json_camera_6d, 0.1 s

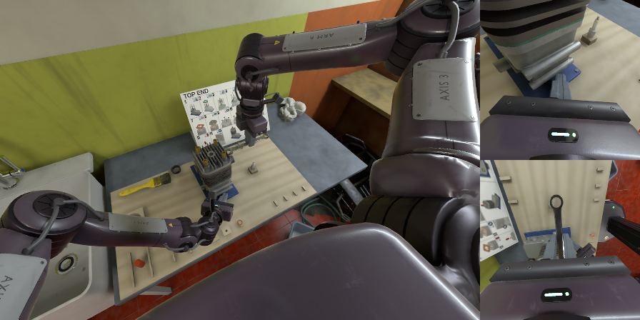R 34 -66 627, 0 61 79, 48 69 -54, 13. L -63 150 747, 20 -32 92, 97 17 -15, 0. Base. Head -28 52. Camera 1499, 0 -62 -79
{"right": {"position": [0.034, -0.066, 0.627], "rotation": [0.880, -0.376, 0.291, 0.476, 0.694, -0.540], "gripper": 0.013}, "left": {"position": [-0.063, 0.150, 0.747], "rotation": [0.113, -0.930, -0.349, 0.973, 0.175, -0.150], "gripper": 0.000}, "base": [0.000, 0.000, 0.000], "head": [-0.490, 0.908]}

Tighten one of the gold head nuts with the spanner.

{"right": {"position": [0.029, -0.068, 0.630], "rotation": [0.875, -0.382, 0.296, 0.483, 0.691, -0.538], "gripper": 0.000}, "left": {"position": [-0.065, 0.167, 0.759], "rotation": [0.137, -0.944, -0.301, 0.971, 0.188, -0.148], "gripper": 0.000}, "base": [0.000, 0.000, 0.000], "head": [-0.489, 0.908]}
